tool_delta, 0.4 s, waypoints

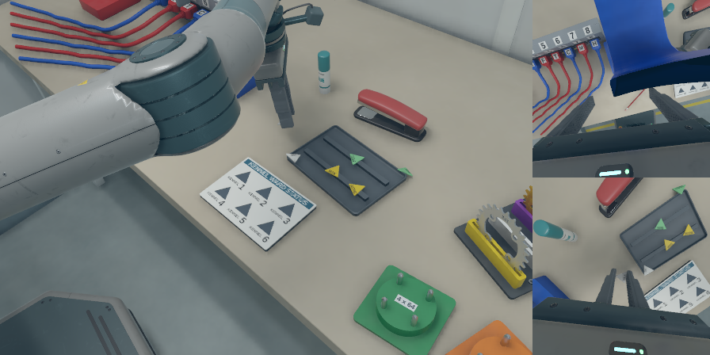R -30 616 703, 11 99 0, -8 1 -100, 24. L -238 409 862, 0 100 0, 58 0 -81, 128. Camera 670, -8 74 66, 99 11 0

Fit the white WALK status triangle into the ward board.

R444593495493499565498 L500500500500500500500
